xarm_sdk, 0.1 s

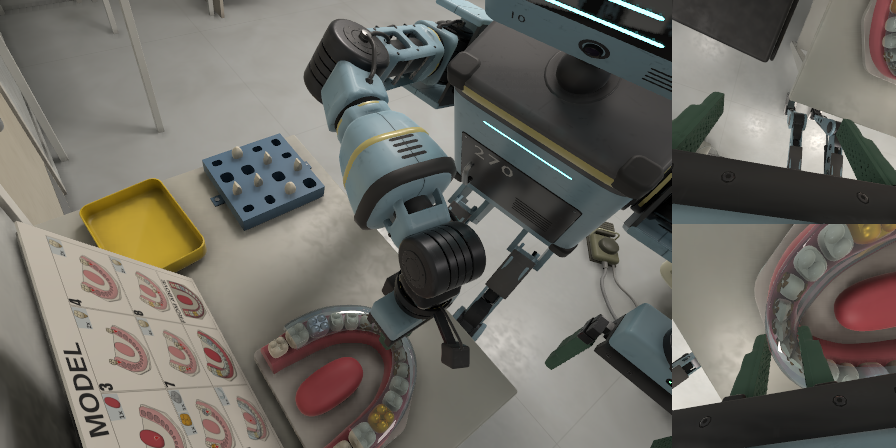R 511 58 77, 0 1 -100, 99 -15 0, 28. L 462 273 224, 0 0 -100, 0 -100 0, 110. Base. Camera 788 126 644, -48 -38 -79, -73 67 12
right.set_servo_cartesian([511.1, 57.9, 77.3, 180.0, -0.3, 81.3])
right.set_gripper_position(213)
left.set_servo_cartesian([461.8, 273.3, 223.9, 180.0, 0.0, 0.0])
left.set_gripper_position(850)
base.move(0.0, 0.0, 0.0)

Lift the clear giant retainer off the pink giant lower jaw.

right.set_servo_cartesian([511.1, 57.9, 97.3, 180.0, -0.3, 80.8])
right.set_gripper_position(0)
left.set_servo_cartesian([461.7, 273.3, 223.9, 180.0, -0.1, 0.0])
base.move(-0.1, -0.1, 0.0)
